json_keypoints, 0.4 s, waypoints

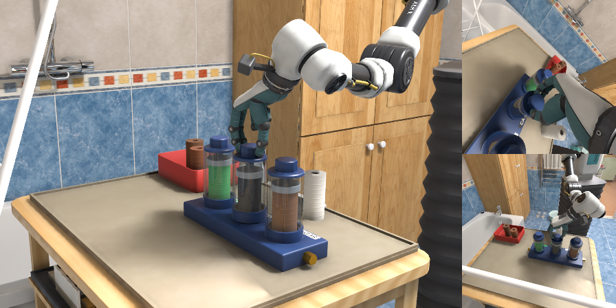R 537 -388 990, 0 0 -100, -34 -94 0, 31, tips 15 23 124, 24 70 126, 6 69 125, -10 43 56, -22 42 51. Base. Camera 1429 112 1244, -83 -50 -25, -52 85 0
{"arm": {"points": [537.8, -388.6, 1110.2, 545.8, -364.2, 990.2, 528.6, -412.4, 990.1], "thumb": [14.6, 23.2, 124.2], "index": [23.7, 69.5, 125.6], "middle": [5.8, 69.0, 124.7], "ring": [-10.1, 42.9, 56.1], "little": [-22.2, 41.7, 51.1]}, "base": [0.0, 0.0, 0.000]}

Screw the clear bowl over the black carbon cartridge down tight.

{"arm": {"points": [539.7, -388.1, 1110.4, 545.7, -362.1, 990.4, 532.3, -413.1, 990.3], "thumb": [14.6, 21.0, 124.3], "index": [23.6, 71.4, 125.5], "middle": [5.7, 70.9, 124.6], "ring": [-10.2, 43.1, 55.9], "little": [-21.8, 41.7, 51.6]}, "base": [-0.1, 0.0, 0.000]}
